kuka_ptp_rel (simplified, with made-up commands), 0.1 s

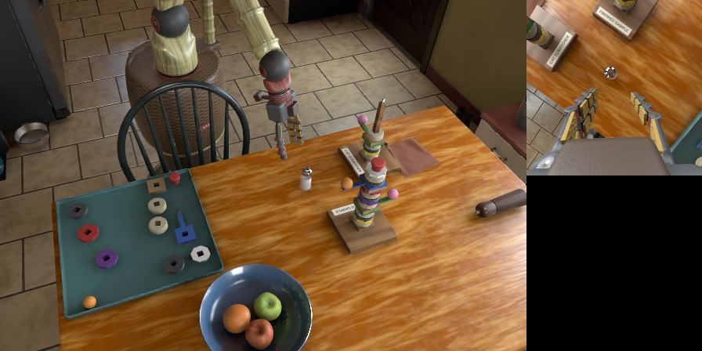R joints -1 10 34 91 9 34 -25, 639 37 162, 20 9 -97, 33 -94 -2, 69. Torso joints 162. Base. Camera 1381 -679 1130, -53 43 -73, 63 78 1

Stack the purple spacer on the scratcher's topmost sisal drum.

PTP_REL {A1 2.57, A2 0.07, A3 0.25, A4 -0.02, A5 1.03, A6 0.37, A7 -4.28}
